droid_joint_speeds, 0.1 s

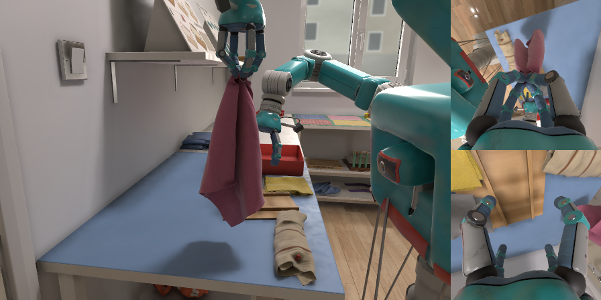R joints 106 79 -90 127 101 -57 23, 421 -195 140, 20 30 -93, 65 67 36, 114, tips 0 -65 124, 63 0 124, 0 63 124, -64 0 124. L joints 138 35 -93 65 -46 101 87, 453 47 368, 0 1 -100, 88 47 1, 4, tips 0 8 119, 8 0 120, 0 -9 120, -8 0 120. Torso joints 297. Base. Camera 405 646 371, 12 -96 -24, -99 -13 0

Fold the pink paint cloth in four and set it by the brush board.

[-0.24, 0.16, 0.10, 0.09, -0.12, 0.49, -0.56, 0.19, 0.000, -0.040, -0.026, 0.118, 0.000, -0.028, 0.000, 0.127, -0.028, -0.131, 0.000, -0.028, 0.00, -0.03, 0.07, 0.00, -0.07, 0.03, -0.29, 1.00, 0.000, 0.000, 0.000, 0.000, 0.000, 0.000, 0.000, 0.000, 0.000, 0.000, 0.000, 0.000, 0.000, 0.000, 0.000, 0.00]
